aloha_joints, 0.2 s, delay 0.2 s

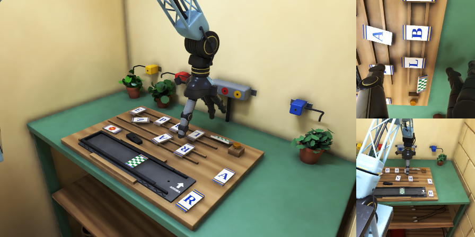R joints 11 43 9 99 -10 38 -14, 747 -54 901, 0 0 -100, 96 29 0, 152, tips 0 -91 177, 30 124 157, 0 90 178, -30 125 157. Torso joints 541. Camera 231 -704 1330, 49 75 -45, 84 -55 1
[0.196, 0.758, 0.159, 1.731, -0.172, 0.665, -0.238, 1.00, 0.000, -0.091, 0.177, 0.030, 0.124, 0.157, 0.000, 0.090, 0.178, -0.030, 0.125, 0.157, 0.541]

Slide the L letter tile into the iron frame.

[0.199, 0.747, 0.162, 1.729, -0.171, 0.679, -0.243, 0.88, 0.000, -0.079, 0.176, 0.030, 0.124, 0.157, 0.000, 0.076, 0.178, -0.030, 0.125, 0.157, 0.541]
